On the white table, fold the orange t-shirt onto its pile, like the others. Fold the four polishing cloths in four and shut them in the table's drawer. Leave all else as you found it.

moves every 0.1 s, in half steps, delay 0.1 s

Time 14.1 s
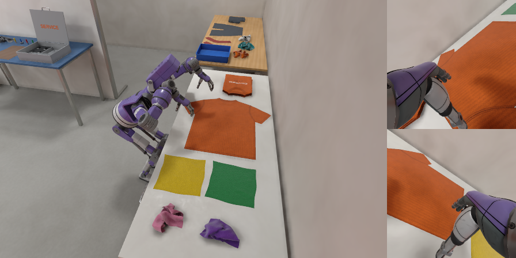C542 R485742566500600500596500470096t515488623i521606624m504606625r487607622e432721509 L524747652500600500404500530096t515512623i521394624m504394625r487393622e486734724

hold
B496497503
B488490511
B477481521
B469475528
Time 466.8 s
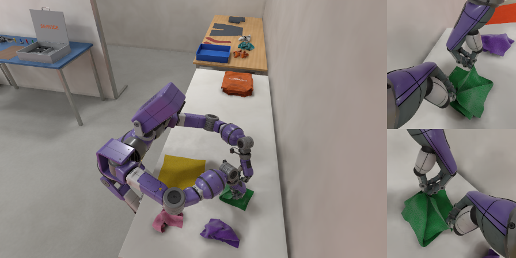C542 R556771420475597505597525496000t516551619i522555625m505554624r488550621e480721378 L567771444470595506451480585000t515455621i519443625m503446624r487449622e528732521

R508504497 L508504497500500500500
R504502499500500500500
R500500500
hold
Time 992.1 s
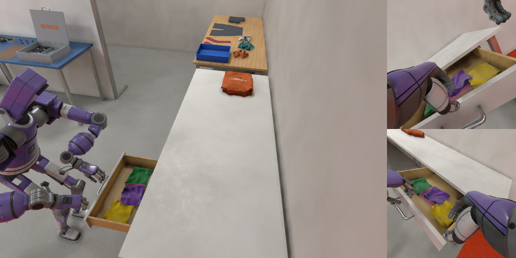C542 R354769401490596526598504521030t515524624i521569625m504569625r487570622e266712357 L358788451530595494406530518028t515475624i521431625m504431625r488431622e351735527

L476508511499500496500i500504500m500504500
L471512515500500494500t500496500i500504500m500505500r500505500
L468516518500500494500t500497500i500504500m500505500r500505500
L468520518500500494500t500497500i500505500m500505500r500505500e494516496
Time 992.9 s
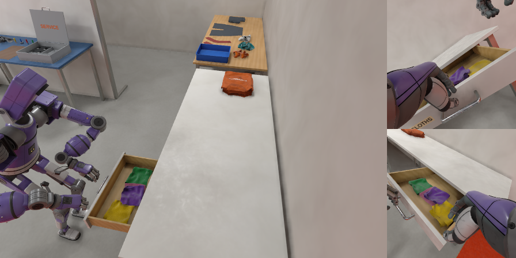C542 R354769401490596526598504521030t515524624i521569625m504569625r487570622e266713357 L348795457537593493409538518009t515467624i521442625m504443625r488443622e348742526

L487540511497500492500t500496500i500505500m500505500r500505500
L489542510497500492500t499496500i500505500m500505500e478542510
L493544509499500492500t499496500m500503500e476542511
L496546506500500494500t500496500e476540511
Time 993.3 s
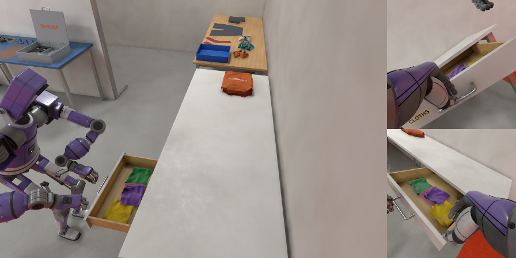C542 R354769401490596526598504521030t515524624i521569625m504569625r487570622e266712357 L346803460542590492411543517000t515462624i521448626m504449625r487449622e343750527

L499544503498500494500t500496500e473540512
L501542504498500494500t500499500i500502500e470542517
L503538503500500494500t501491497i499507498m500503499e470538517
L503532503500500494500t503479491i498514494m500506497e473534514
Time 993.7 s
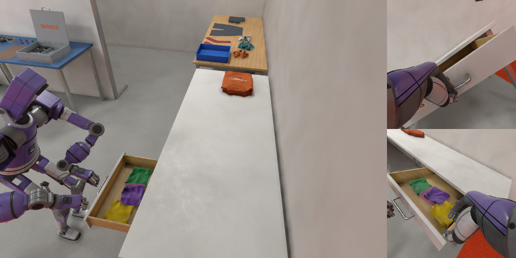C542 R354769401490596526598504521030t515524624i521569625m504569625r487570622e266712357 L346813461546588491413547517000t515460624i521448626m504449625r488449622e337759531

L503524501t505467483i498520490m501510495e479526512
L502518499499500498500t504474487i499516492m501507496e484520510
L502510499499500498500t503485493i501511495m500504498
Lt501495497i501505498m499501499
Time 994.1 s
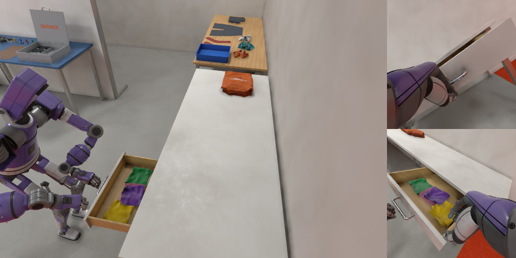C542 R354769401490596526598504521030t515524624i521569625m504569625r487570622e266713357 L346817461549587491415550517000t514456623i520449626m505451625r488449622e334763532

Lt500502499i501501499m499499500
Lt500502500
Li499501500
Lt500499500
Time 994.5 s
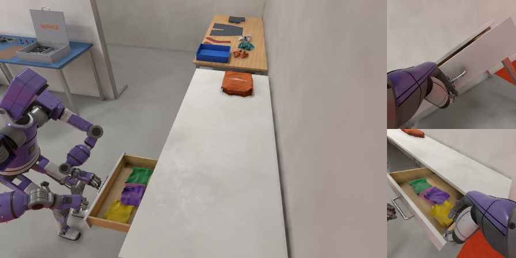C542 R354769401490596526598504521030t515524624i521569625m504569625r487570622e266713357 L346818461549587491415550516000t514459623i522449625m504450625r488449622e334763532

hold
L504500500
L508500499i500502499m500501500
L514500497
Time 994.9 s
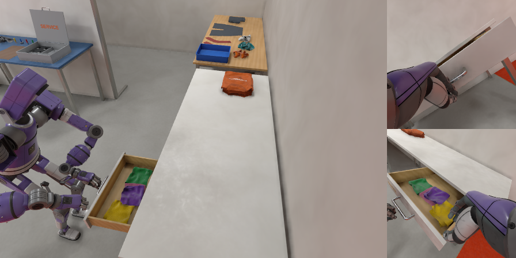C542 R354769401490596526598504521030t515524624i521569625m504569625r487570622e266713357 L347818461549587491415550516000t514459623i522449626m504450625r488449622e334763532

L519500495
L524500495t501498500
L528500496i499502499
L535500496
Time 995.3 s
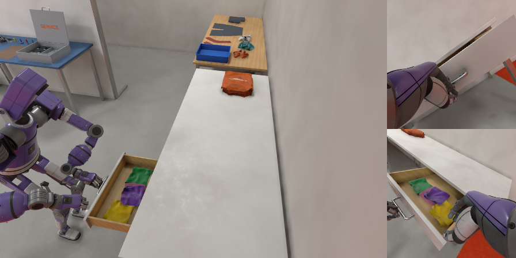C542 R354769401490596526598504521030t515524624i521569625m504569625r487570622e266713357 L350817460549587491415550517000t515460624i522449625m504456623r488451621e335762533

L542502493e512486498
L544502492e512484498
L542502493e511486500
L540502494e509488501
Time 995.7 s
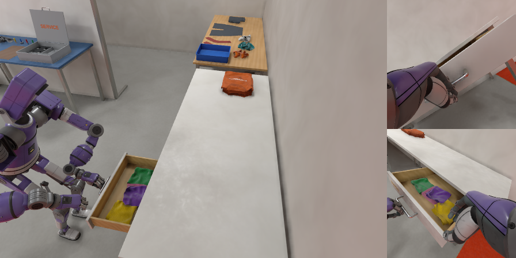C542 R354769401491596526598504521030t515524624i521569625m504569625r487570622e266712357 L355817459549586491415550516000t516461624i521450625m505458622r488453620e336760532

L542502493i500503499m499492503e511488500
L544502492499500498500e511488500
L545502494e509488501
L543502495m499492504e509488501
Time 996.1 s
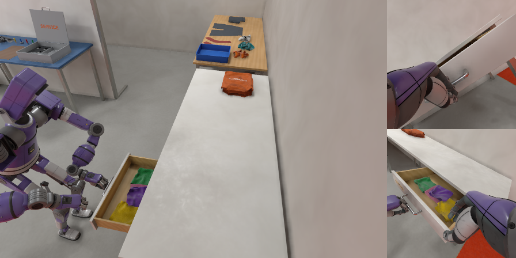C542 R354769401490596526598504521030t515524624i521569625m504569625r487570622e266713357 L361817458550586491416551516000t516461624i521450625m505458621r488453620e338759532

L543502495t500497498e509488501
L541502496e509488501
L543502495e509488501
L543502495t500497499e509488501
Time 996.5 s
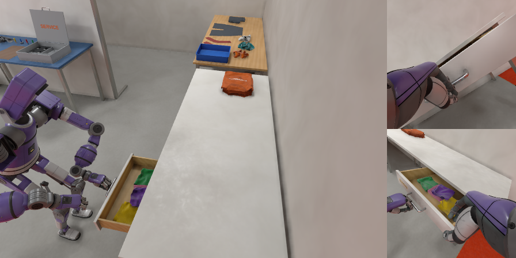C542 R354769401491596526598504521030t515524624i521569625m504569625r487570622e266712357 L367817456550586491416551516000t516461623i521450625m505459621r488453620e339757531

L543502495e508488499
L543502495e508488499
L543502495500502500500e508490499
L543502495e508490499
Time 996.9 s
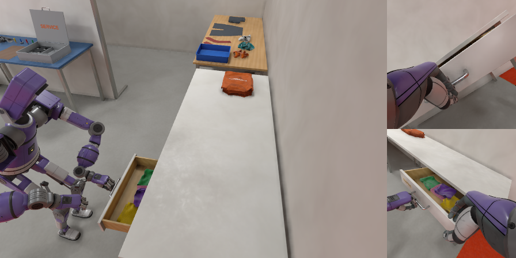C542 R354769401491596526598504521030t515524624i521569625m504569625r487570622e266713357 L372817455551586491416551516000t516461623i521450625m505459621r488453620e340756531

L543502495e508490497
L543502495e505490496
L541502496e505490496
L541502496m498491504e507492495
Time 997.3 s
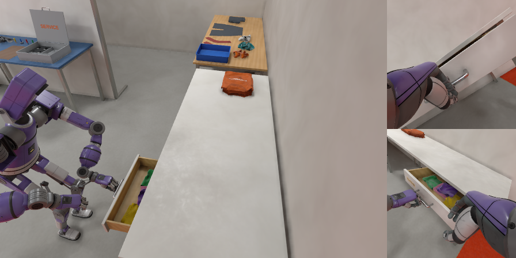C542 R354769401491596526598504521030t515524624i521569625m504569625r487570622e266712357 L378817454551586491416552516000t516461623i521450625m505459621r488453620e341755530

L543502495e507492495
L544502497500500500500e506492493
L544502497e506492493
L544502499e504492494
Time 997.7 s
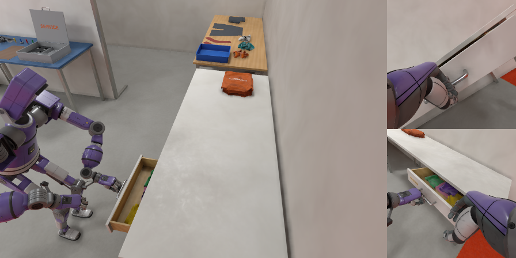C542 R354769401491596526598504521030t515524624i521569625m504569625r487570622e266713357 L384817453551585491416552516000t516461623i521450625m504459621r488454620e341754528

L544502499e504492494
L542502499e504492494
L542502499e506492493
L544502499500500500500e505492492
